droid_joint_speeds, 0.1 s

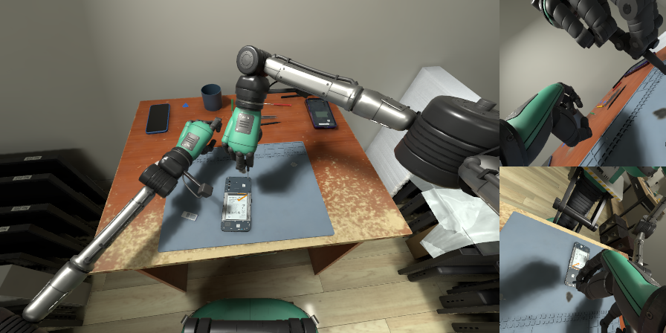R joints 84 13 -80 69 103 -99 -108, 473 3 851, 12 0 -99, -95 27 -12, 0, tips 13 38 124, 21 51 124, 5 52 121, -9 33 67, -19 34 62. L joints 15 30 -27 103 -3 -7 23, 590 99 824, 73 -26 -63, -52 38 -76, 10, tips 17 -29 107, 18 -65 108, 6 -43 74, -10 -40 66, -21 -40 60. Torso joints 217. Base. Head 0 44. Camera 148 0 1258, 60 0 -80, 0 -100 0

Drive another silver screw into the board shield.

[0.00, 0.00, 0.00, 0.00, 0.00, 0.00, 0.00, 1.00, 0.000, 0.000, 0.000, 0.000, 0.000, 0.000, 0.000, 0.000, 0.000, 0.000, 0.000, 0.000, 0.000, 0.000, 0.000, 0.00, 0.00, 0.00, 0.00, 0.00, 0.00, 0.00, 0.89, 0.000, 0.000, 0.000, 0.000, 0.000, 0.000, 0.000, 0.000, 0.000, 0.000, 0.000, 0.000, 0.000, 0.000, 0.000, 0.000, 0.000, 0.000, 0.00, 0.00, 0.00]
